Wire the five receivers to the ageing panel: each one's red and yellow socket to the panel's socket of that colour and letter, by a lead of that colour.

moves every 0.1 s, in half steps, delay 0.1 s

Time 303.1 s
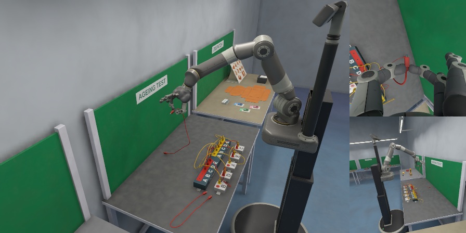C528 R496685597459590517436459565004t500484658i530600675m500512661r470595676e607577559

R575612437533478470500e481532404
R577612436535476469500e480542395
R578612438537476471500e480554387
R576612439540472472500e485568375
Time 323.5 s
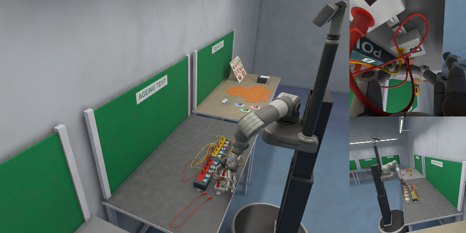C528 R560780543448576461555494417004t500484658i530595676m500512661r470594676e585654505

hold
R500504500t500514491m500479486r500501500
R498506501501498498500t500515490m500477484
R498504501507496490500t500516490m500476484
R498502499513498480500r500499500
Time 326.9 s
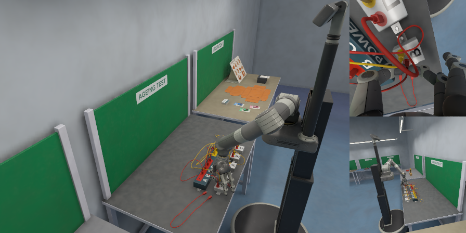C528 R560782543491599488556495417006t500483659i530595676m500512660r470594676e602642492

R501462504t500495500i500514493m500507500r500514493e510472499
R499440511t500497499i500520489m500505500r500517491e510454505
R494422523i500520488r500521488e510440512
R483408536i500516489r500518488e504434522
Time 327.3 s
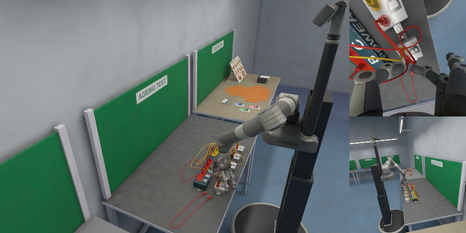C528 R560771544491599488556495417017t500479658i530609669m500519660r470607670e604633493

R477404542i500511491r500513490e501436527
R484432530i500508493r500508493
R493466510
R498472501499502498500i500505496
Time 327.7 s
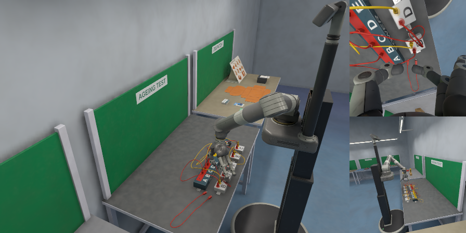C528 R556754551491599487556494417018t500478658i530620661m500519660r470622659e605623497

R498462499497504497500i500505496r500502499
R493462496490510495500
R486470494482518488500i500503497
R478484488473526479500e442480560
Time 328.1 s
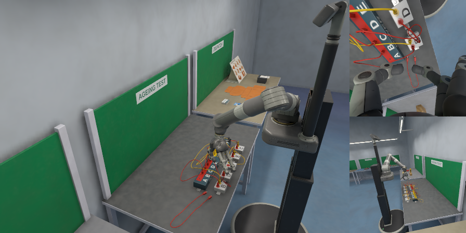C528 R555747550493598483550488414018t500478658i530623658m500519660r470624657e603615503

R471496485467532472500
R468502482461530465500r500502498
R468502482460524462500
R465502481463512459500
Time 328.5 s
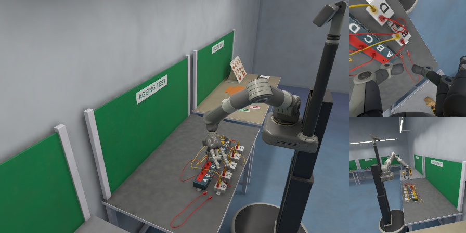C528 R549745546509591459525458413018t500478658i530624657m500520660r470623659e585615522

R465504479468502459500r500503497e423550593
R464504477474490460500e433562580
R466504476480482460500e441568571
R466502476489474463500
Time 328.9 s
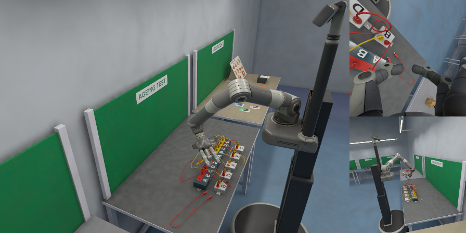C528 R542745541536573442509436424018t500478658i530624657m500520660r470623659e571627539

R468504474497468468500
R469504471507464473500
R469502473517462479500
R469500471525462486500
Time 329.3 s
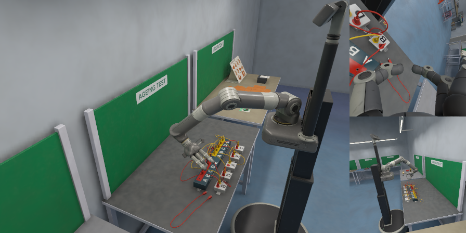C528 R536746535565562456513434426018t500478658i530624657m500520660r470623659e564643545

R470500469533460493500
R472502467541460497500
R472504467547462503500
R475512470545468510500
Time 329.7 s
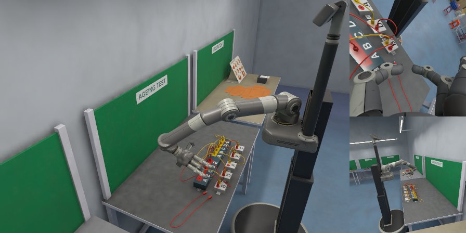C528 R529746530576565495533455417018t500478658i530624657m500520660r470622659e565658539

R480520473541474513500
R486522479533482513500
R490518486519490509500
R494510493510494505500
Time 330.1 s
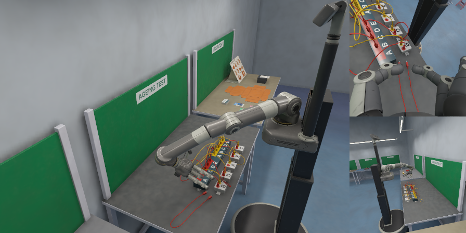C528 R525750525568568527551483416018t500478658i530624657m500520660r470622659e568671533

hold
hold
hold
R501504502
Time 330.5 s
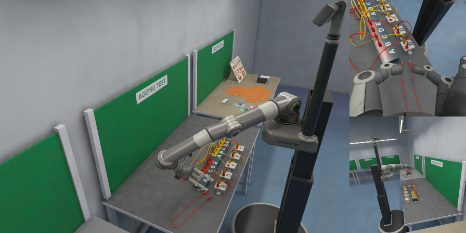C528 R525751525566568530552486416018t500478658i530624657m500520660r470622659e568672533

R501514502e499512498
R500528500e499526498
R500542500e499540498
R500550500e501552502
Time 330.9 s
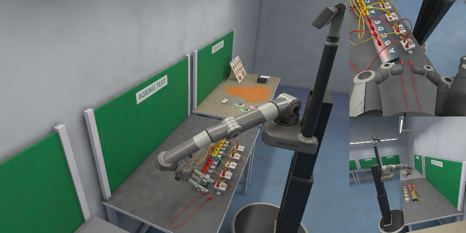C528 R525756525566569530552486416018t500478658i530624657m500520660r470622659e568678533

R502554499e500560506
R500548500e500554506
R500544500e501548502
R500538500e499538498
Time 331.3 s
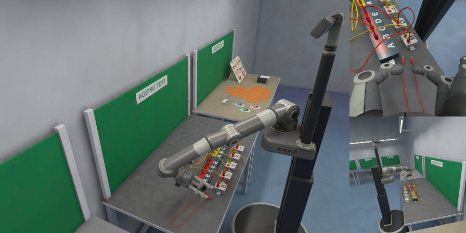C528 R525767525567569530552486416018t500478658i530624657m500520660r470622659e568690534

R500538500e499536498
R500542500e500542500
R501542502e500544500
R500536500e500536500
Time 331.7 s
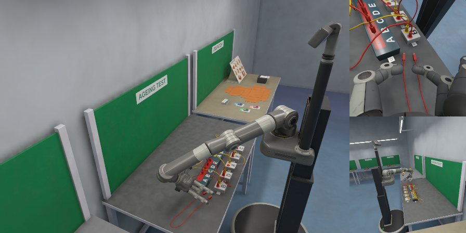C528 R525776525567568530552486416018t500478658i530624657m500520660r470622659e568699534

R500532500e499530498
R500526500e500522494
R500514500e500510494
hold
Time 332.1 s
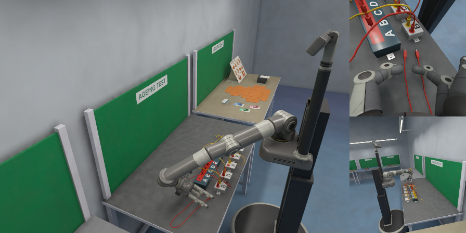C528 R525783525567568530552486416018t500478658i530624657m500520660r470622659e568704533

hold
hold
hold
R507506504
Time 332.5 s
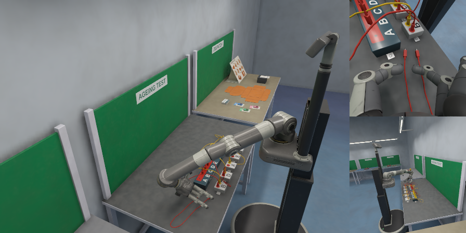C528 R525783525567568530552486416018t500478658i530624657m500520660r470622659e568704533

R515510508500498500500
R525514514500496500500
R533522522501496502500
R534526524501496502500
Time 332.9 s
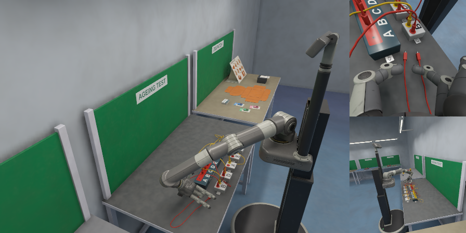C528 R530786528566568531554486417018t500478658i530624657m500520660r470622659e571695524

R528528519501496502500
R519528515
R511522509
R506516505
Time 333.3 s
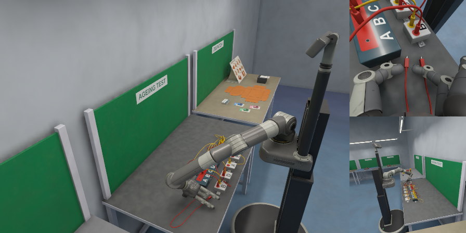C528 R534792532565569532555486418018t500478658i530624657m500520660r470622659e574694520

R502512499
hold
hold
hold
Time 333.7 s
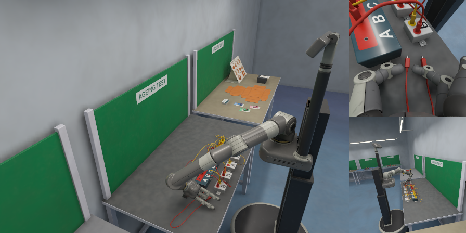C528 R534793532564569533556487418018t500479657i530624657m500520660r470622659e574695519

R502504501498500499500t500504501m500495500r500502498
hold
Rt500504501m500495500
Rt500504500m500494499
Rt500504500m500494500
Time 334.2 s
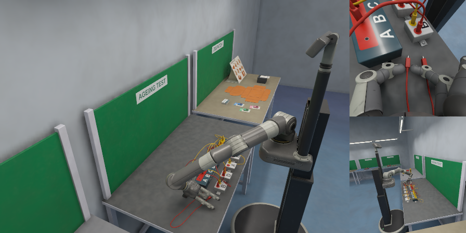C528 R534793532564569533556487418010t500482658i530624657m500515660r470621660e574694519

Rt500504500m500495500
R504504499t500499500m500499500
Rt500502498i500498502m500495497r500502498
Ri500496504r500500499
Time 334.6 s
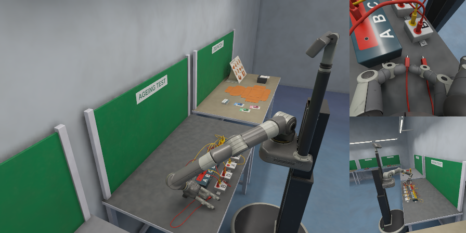C528 R534793532564569533556487418005t500483658i530624657m500512661r470621660e574695519

Rt500504498i500494505m500494497r500499500
Ri500496503
R502502499m500493497r500501499
R502498501t500505498i500496503m500492496r500501499
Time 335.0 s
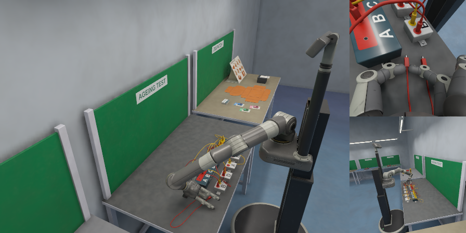C528 R535793532564569532556486418005t500483658i530619662m500511660r470618663e574694519

R502490501i500495504r500501500
R502480499t500506497i500494504m500491495
R500472500t500507497i500495503m500490495r500501499
R500470500t500507496i500494504m500489494r500497502
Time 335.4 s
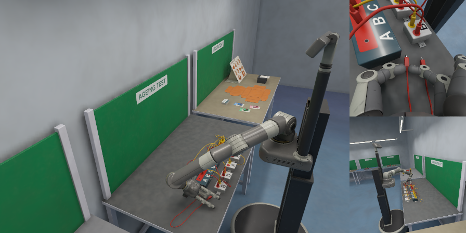C528 R535790532565569532556486418005t500483658i530613666m500511660r470617663e575691518

R500480500t500508496i500493505r500492506
R500492500i500492505m500488493
Ri500492505r500492505
Ri500492505r500493504
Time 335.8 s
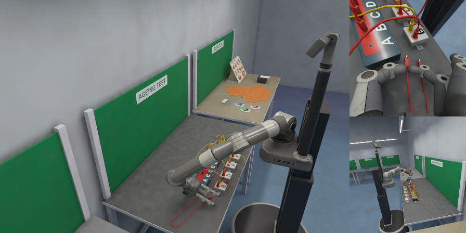C528 R535787532565569532556486418005t500484658i530606671m500511661r470611668e575689518

R500498500t500507496i500492504m500489494r500494504
R500490500t500506496m500490494r500493504
R500478500i500497501r500493504
R501458502t500506497i500497501m500491495r500497502
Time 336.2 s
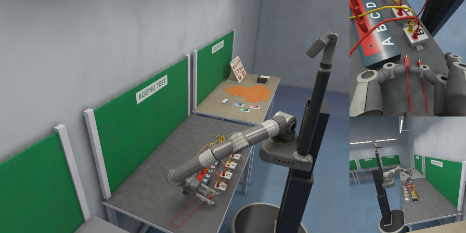C528 R535785532565569532556486418005t500484658i530597675m500511661r470603673e575687518

R501438502498498499500t500505497r500497501
R499420504491494496500m500492495
R498410509484488494500r500499500
R498408513475482493500t500506497m500490495r500497501
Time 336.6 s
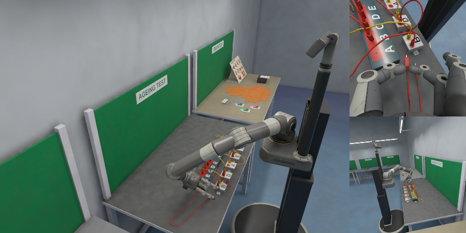C528 R535771532565570531558481421005t500484658i530595676m500511661r470598675e577674517

R499408517468478490500t500507496m500489494r500496501
R497412520462474490500m500488493
R496420522460470491500t500508495m500487492r500498501
R495440520460466493500t500509495m500485491
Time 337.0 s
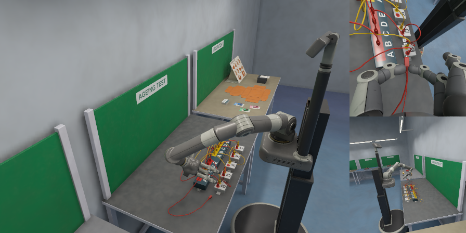C528 R534751536564573524569459441005t500484658i530595676m500511661r470595676e580658522

R497460520459464493500t500510494
R497480520459462493500
R496492522460462493500
R496498522460460493500
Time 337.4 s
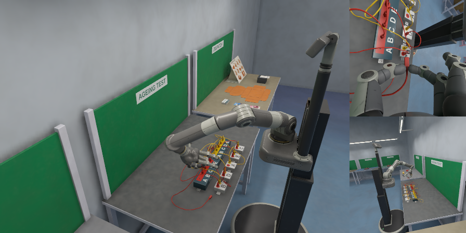C528 R533744540562576518578442477004t500484659i530595676m500511661r470595676e580650526

R495500520460460493500
R497500520463458494500
R496498522463458494500
R495498520460458493500
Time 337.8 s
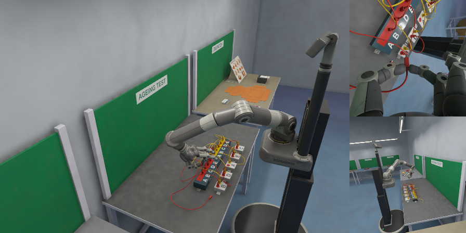C528 R532744545561578515575437520004t500484659i530595676m500511661r470595676e579648531

R495500520462458490500
R495502520462456490500
R497502520462456490500
R495500520462458490500
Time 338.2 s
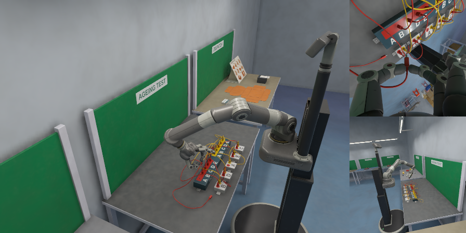C528 R531744549562577512557444560004t500484659i530595676m500511661r470595676e577648537

R495500520461458488500
R495508520459458489500
R495516518459458489500
R495534518462460490500
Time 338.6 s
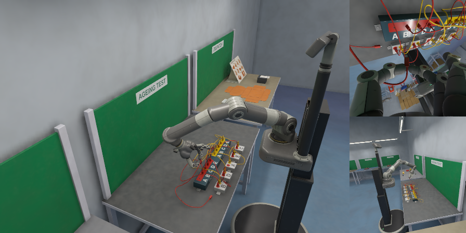C528 R530745553565575510528463589004t500484659i530595676m500511661r470595676e573650543

R495556518466464491500
R498578513473470491500
R498590509479478493500
R500586506487488498500
